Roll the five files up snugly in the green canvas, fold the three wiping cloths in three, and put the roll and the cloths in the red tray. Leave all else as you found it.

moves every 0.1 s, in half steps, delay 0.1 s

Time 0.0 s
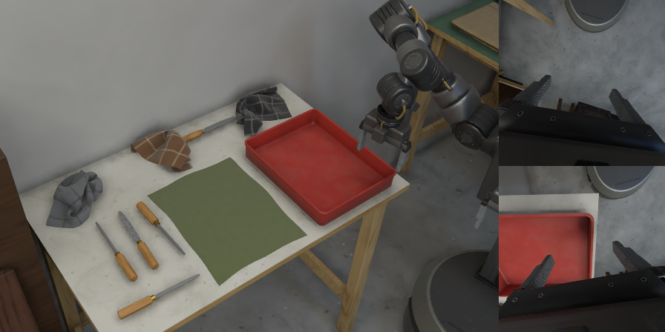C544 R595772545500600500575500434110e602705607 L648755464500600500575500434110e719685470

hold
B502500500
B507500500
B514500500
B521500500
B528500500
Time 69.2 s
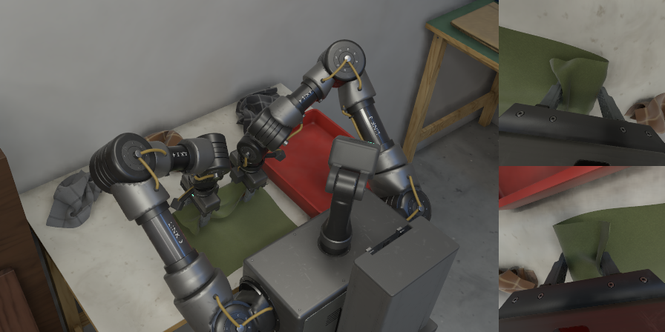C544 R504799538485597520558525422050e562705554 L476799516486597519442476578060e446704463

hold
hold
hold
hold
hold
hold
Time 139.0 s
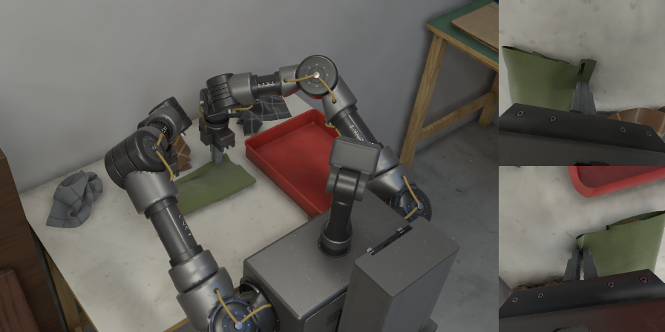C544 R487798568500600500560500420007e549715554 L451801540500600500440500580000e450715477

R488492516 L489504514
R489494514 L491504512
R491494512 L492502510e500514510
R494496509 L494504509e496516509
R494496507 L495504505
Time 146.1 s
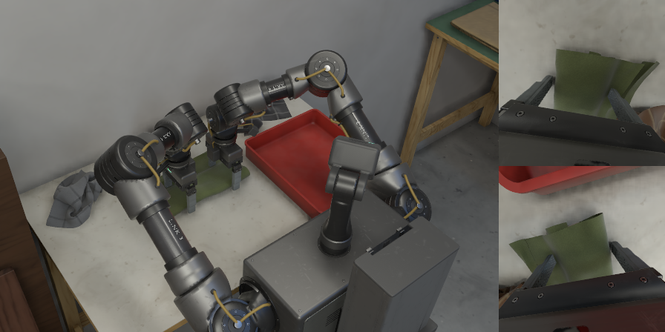C544 R492801554500600500560500420105e554715558 L464801532500600500440500580105e445715474

hold
L500500500
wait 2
R500500498500500500496 L500500498500500500496
L502500498
R503500495500500500496 L503500497
R506500493 L505500495500500500496
R508500492500500500496 L506500491
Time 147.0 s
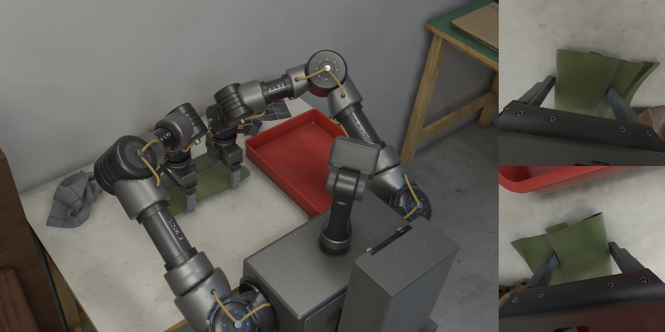C544 R493801554500600500560500420097e554715558 L464801532500600500440500580101e445715474

R508498490 L509498488500500500496
R509498488500500500496 L509498486
R511500486 L511500486500502500496
R512500484500500500496 L512500484
R514500483 L514500483500500500496
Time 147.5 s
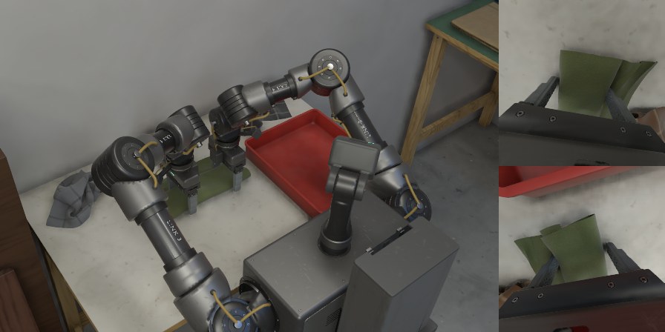C544 R495801551500600500560500420089e555714559 L466801529500600500440499580089e444715472

R515500481500500500496 L515500481
R515500481 L515500479498500500496
R515500479500500500496 L515500479
R515500479 L515500479500500500496
R517500479500500500496 L515500479
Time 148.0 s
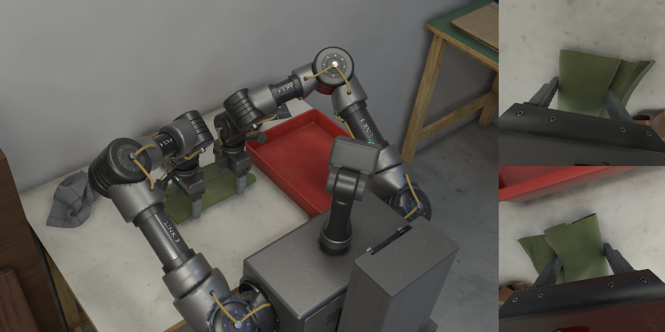C544 R498801546500600500560500420077e558713560 L469801524499600500440500580082e443714470

R515500479 L517500479500500498496
R515500479500500500496 L517500479
R515500479 L515500479498500500496
R515500481498500500496 L515498481
R514498483 L514498483500500500496
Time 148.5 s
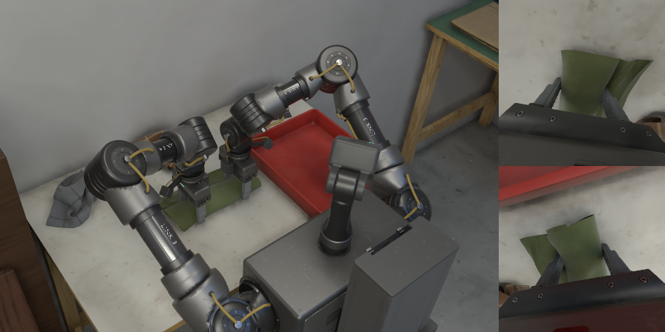C544 R502801541499600501560501420070e559713560 L473801519500600500440500580072e441714468

R512500484500500500496 L512500484
R512500484 L512500484500500500496e501492494
R510500484500500498496 L512500484
R509498488 L511500486498500500496
R508500490498500500496 L508500490
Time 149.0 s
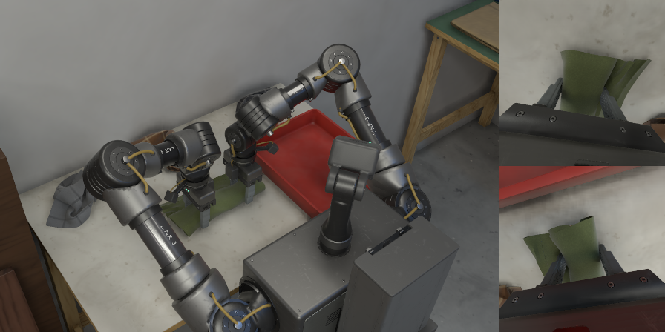C544 R505801537500600500560501420059e560712561 L476801515499600501440499580065e441713467

R506500493 L506500493500502500496
R505500495500500500496 L503500495
R503500497 L503502497
R500500498500500500496 L501502496498500498496
hold
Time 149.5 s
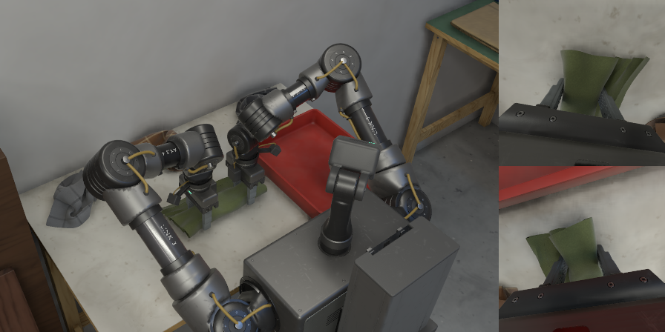C544 R507801535500600500560500420052e561712561 L478801513499600501440499580060e441712466

R500500500500500500496 L500500498498500500496
hold
R500500500 L500502500500500500496
hold
R500500500500502500496 L502500498500500500496
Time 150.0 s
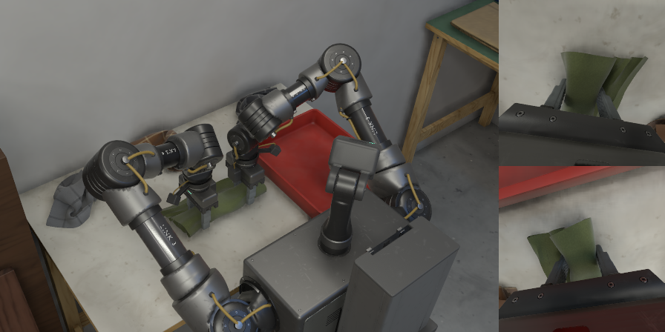C544 R507801535500600500560500420048e561712561 L478801513500600500440499580052e441712466

Re501494496
hold
hold
L500502500
R500498500500500500505 L500500500498502500505
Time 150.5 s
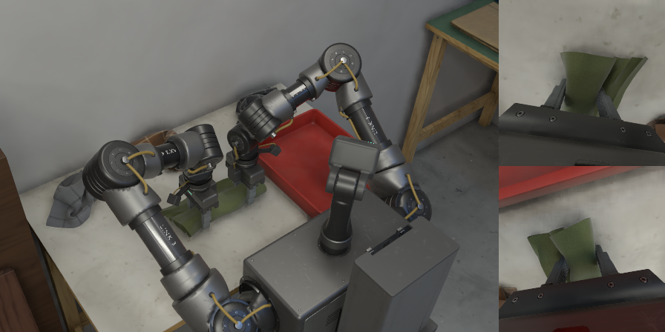C544 R507801535500600500560500420047e561711560 L478801513499600501440499580052e441712466

R500496500 L500496500
R500494502500502500505 L500494500
R500492500 L500492500500500500505
R500490500500502500505 L500492498
R500492500 L502492498
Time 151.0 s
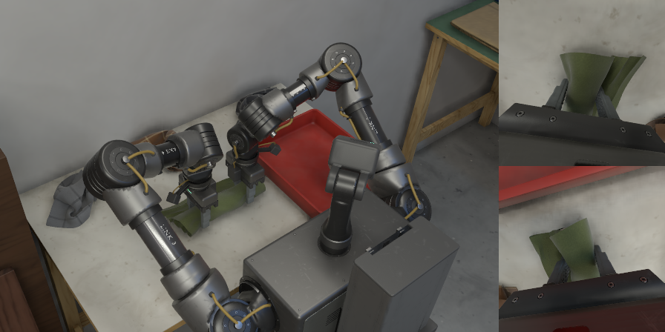C544 R507800535500600500560500420043e561711560 L478800513500600500440500580049e441712466

R500494500500500500505 L500496498
R500494500500500500505 L500494500500502498505
R500492500500500500505 L500494500
R500492500 L500492500500500500505
R500492500500500500505 L500492500
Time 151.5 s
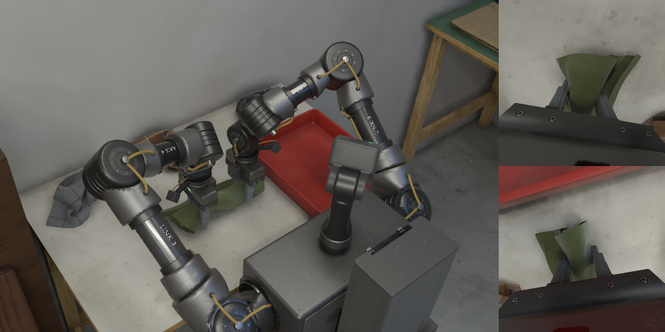C544 R507798535500600500560500420035e562710560 L478798513500600500440500580043e441711465

R500494500 L502492500500500500505
R500494500500500500505 L502494500
R500492500 L500494498500500500495
R500492500502500500505 L500492498
R500490500 L500492498500500500495
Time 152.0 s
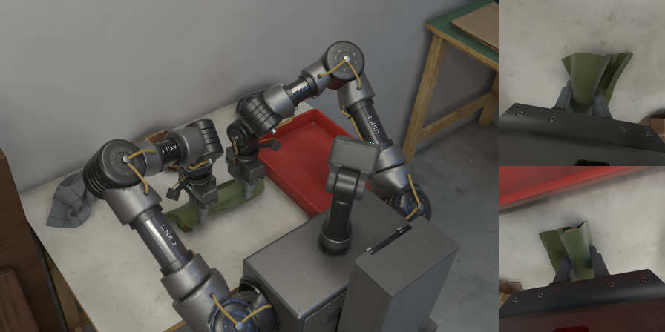C544 R507797535500600500560499420030e562709559 L478797513500600500440500580031e441710465

L500494500
R500496500500500500505 L500496500500500500495
L500498500
hold
hold
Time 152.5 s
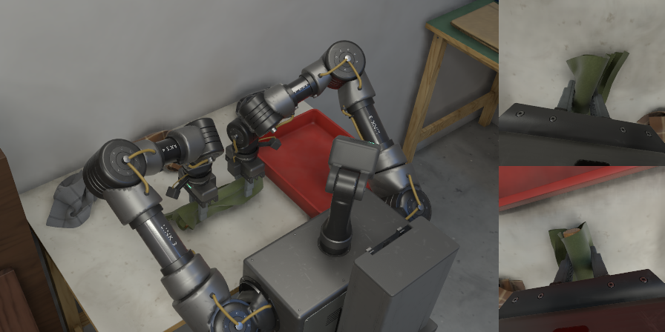C544 R507795535500600500560500420029e562708558 L478795513500600500440500580026e442709464

L500500500500500500495
R500498498500500500504 L500498500500500500504
R500496498 L502496498
R501492496 L503492497500500500504
R504486493498500500504 L503486495
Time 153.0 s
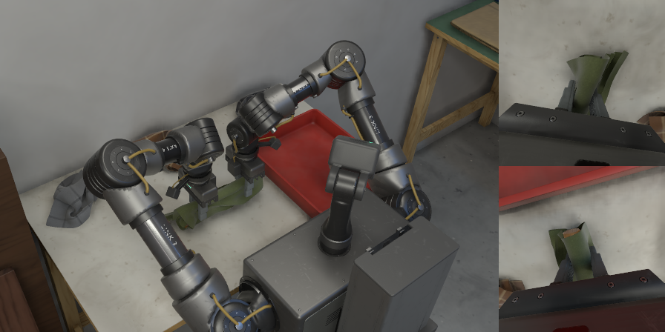C544 R507795535500600501560500420026e563708558 L478795513500600500440500580025e442709464

R503482497 L503484495
R503482497500500502504 L503482495
R503482497 L505482495
R503482495 L505482495
R503484497 L503484495
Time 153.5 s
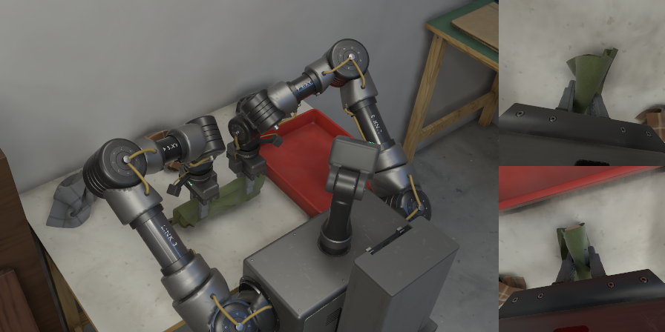C544 R507792534500600500560500420024e564706558 L479792512500600500439500580025e442707463

R500488498 L503488497
R500492498 L502492498
hold
hold
hold
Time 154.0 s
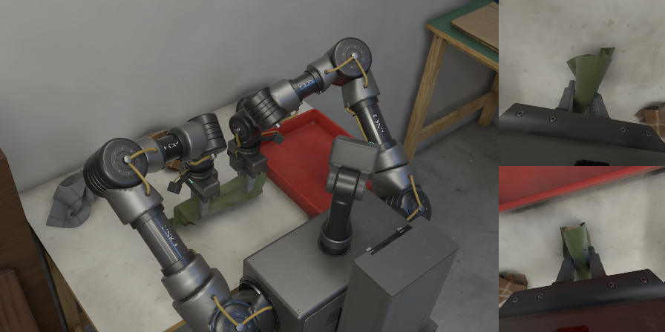C544 R508789533500600500560500420024e565705557 L479789512500600500439500580025e443706462

hold
hold
hold
hold
hold
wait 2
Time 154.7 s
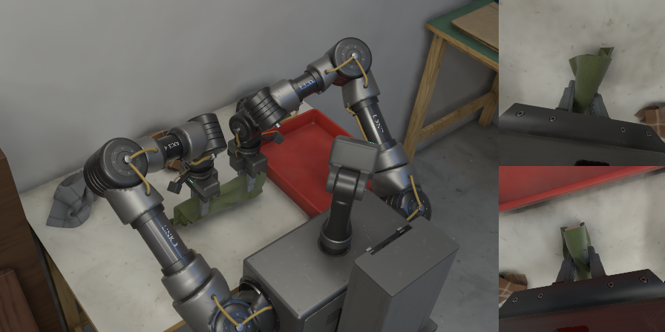C544 R508789533500600500560500420024e565705557 L479789512500600500440500580024e443706462

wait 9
R500492502 L500492500
R497486503 L497486503
R494478507 L494478507
R492474510 L493474511
R489472514 L491470512
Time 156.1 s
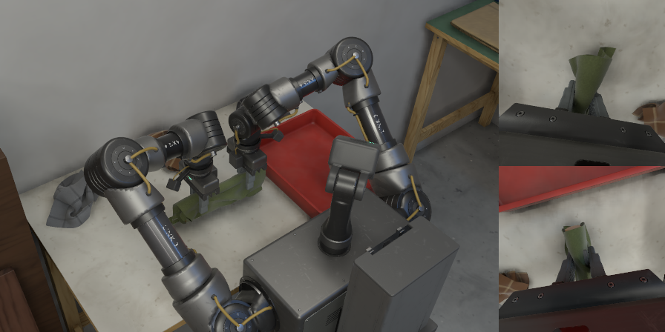C544 R507787534500600500560500420024e566704556 L478787512500600500440500580024e444705461

R488474516 L488472516e516482493
R485480521 L485478519e522478493
R485484523 L485486521e526478495
R482488525 L483488523e520486500
R480490524 L480490524e513494507
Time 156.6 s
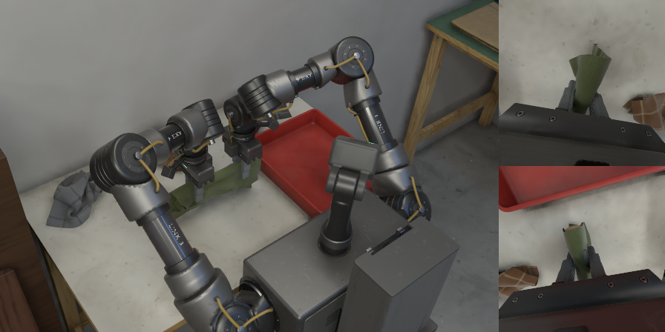C544 R504781539500600499560499420024e565702554 L475781517500600500440500580025e448701460

R480492524 L480492524e510498510
R482494525502500500500 L482494525e510500510
R482496527 L482496525
R482498527 L482498525
R482504525 L483502523
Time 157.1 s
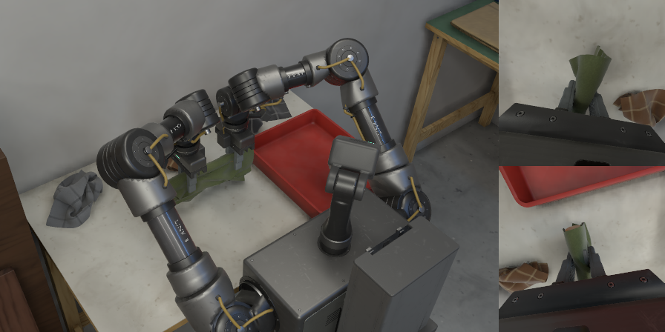C544 R499780545500600500560500420024e562702552 L470780523500600500440500580025e451700463

R483510521 L483510521
R489518514 L489518514
R497524505e495508505 L497524505
R503526497 L503524497
R508524492 L508524490
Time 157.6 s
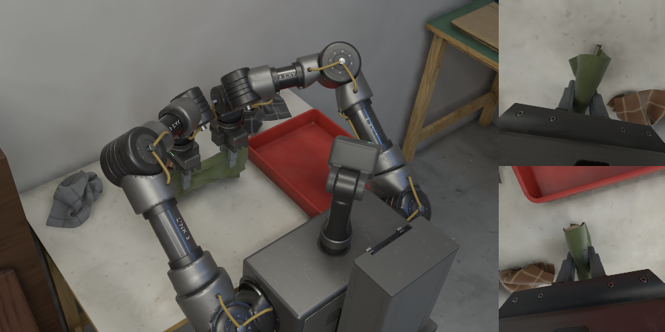C544 R496784550500600500560500420024e559704552 L467783528500600500440500580025e451703466

R509526486 L511526486
R509526486 L511526486
R509526486 L510526484
R511524486 L512524484
R512524484 L512524484
